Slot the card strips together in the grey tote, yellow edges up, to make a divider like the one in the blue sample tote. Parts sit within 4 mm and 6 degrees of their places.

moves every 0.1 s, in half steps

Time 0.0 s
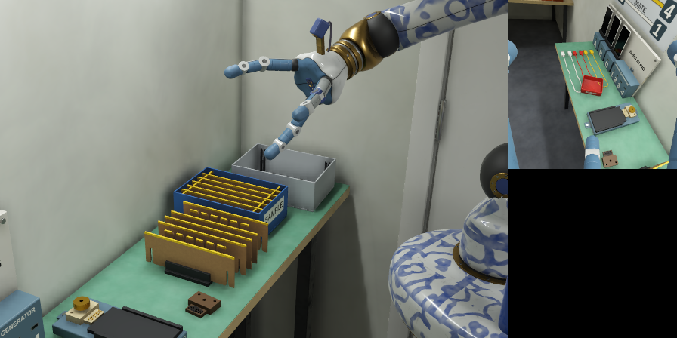C525 R509598503427532439447530579142t500418647i571541647m429541647e626550514

hold
B504503500
B513509500
B523516500
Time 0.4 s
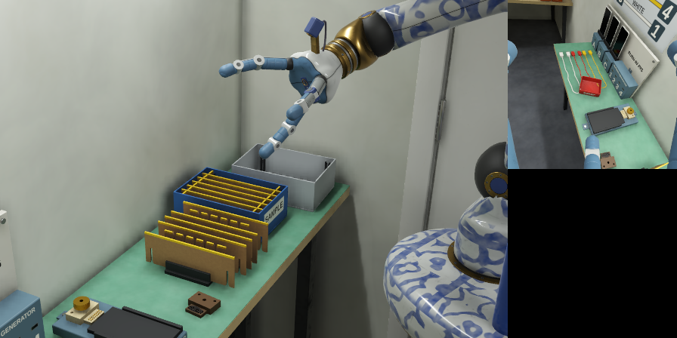C525 R505598504427532439447530579142t500418647i571541647m429541647e624550514

B530520500
B530520500
B523515500
B512508499
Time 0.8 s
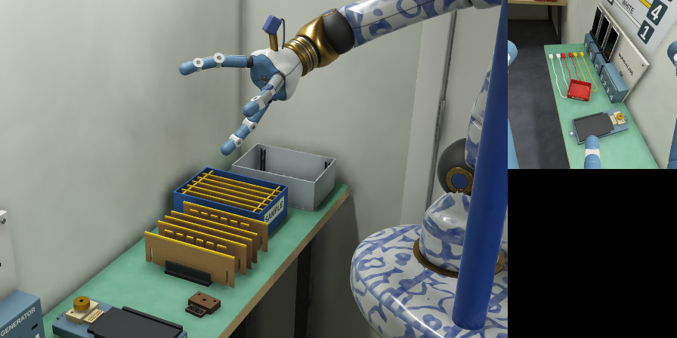C525 R491598507427532439447531579142t500418647i571541647m429541647e610550518

hold
hold
hold
hold
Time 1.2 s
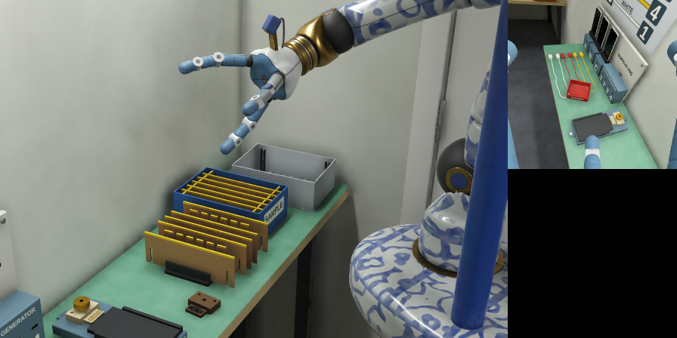C525 R492598508427532439447531579142t500418647i571541647m429541647e609550518

hold
hold
R498512511500502494500t500504500i496498500m504498500
R494524522500504492500t500510500i492495500m508495500
R492532530499506489500t500512500i490494500m510494500
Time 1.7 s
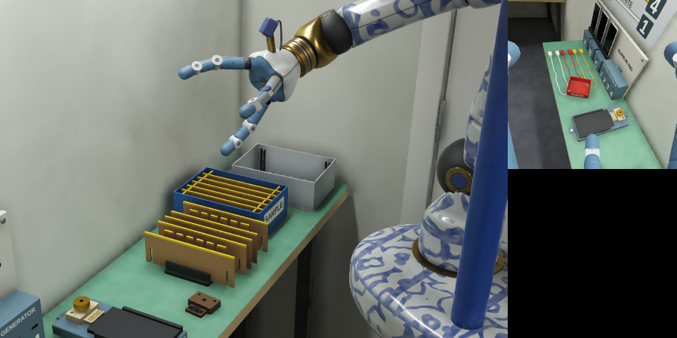C525 R491601510427534440450532580138t500423647i567538647m433538647e607550519

R492536536501506484500t500510500i491495500m509495500
R489540539499508483500t500507500i491495500m509495500
R489540539499510483500t500506500i491495500m509495500
R490538537501510484500t500505500i491495500m509495500
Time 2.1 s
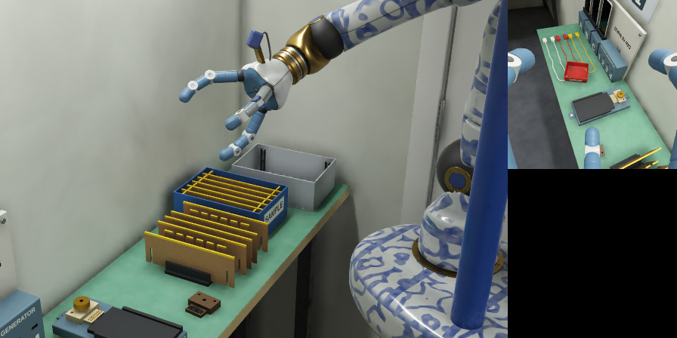C525 R489609518429542444458538582112t500434647i555532647m445532647e602549523

R490538537501510484500t500506500i491495500m509495500
R490540537501510484500t500507500i491495500m509495500
R490540537501512484500t500508500i491495500m509495500
R490538537501512484500t500508500i490494500m510494500
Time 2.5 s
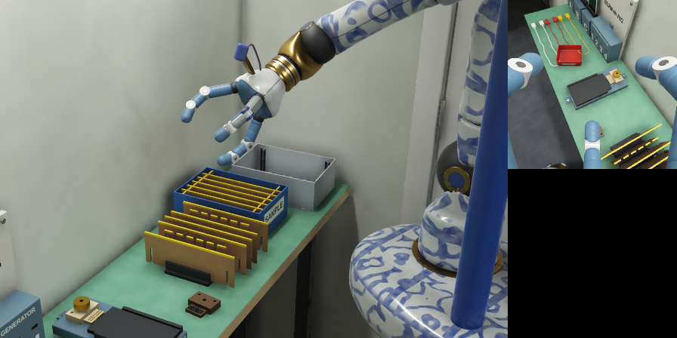C525 R487618526430551450469543585091t500443647i545526647m455526647e596548528

R489536539502512486500t500508500i490494500m510494500
R489538539502512486500t500508500i490494500m510494500
R490540537502512486500t500508500i489494500m511494500
R490538537504512487500t500510500i489494500m511494500
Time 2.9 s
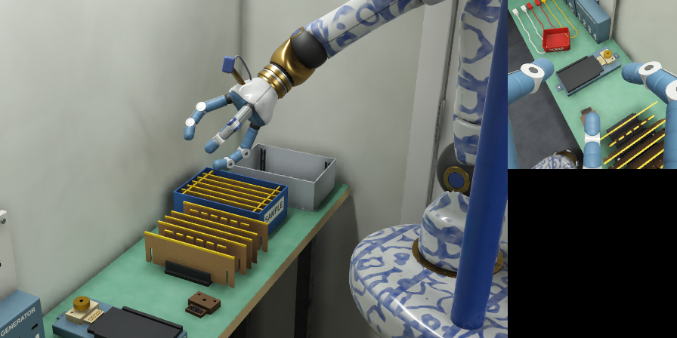C525 R485627535432558456482544588066t500452647i533519647m467519647e591549532

R490538537502512489500t500512499i489493499m511493499
R492538539502512489500t500512499i489493499m511493499
R493538540505512488500t500513500i489493500m511493500
R495538538505512488500t500512500i489494500m511494500
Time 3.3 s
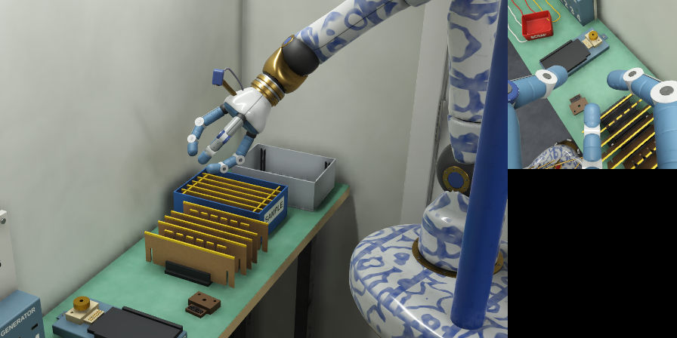C525 R483636543434565463493543590037t500467646i520511647m480511647e586549537

R493538537504512487500t500511500i495498500m505498500
R495538538504510487500t500512500i496498500m504498500
R495540538506510487500t500505500i498499499m502499499
R498540538506510487500t500505497i489494495m511494495
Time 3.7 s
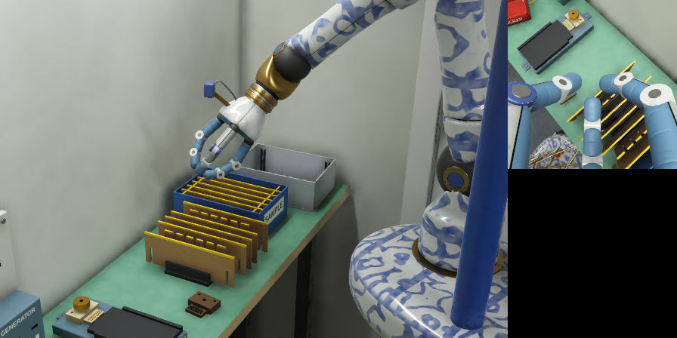C525 R482644552438572470504541591018t500480647i514508647m486508647e580551542

R499538537506512487500t500502500i499499500m501499500
R500538538508512485500t500503499i498499499m502499499
R502538537508510485500t500510497i491495495m509495495
R503540538508510483500t500500501i503501501m497501501
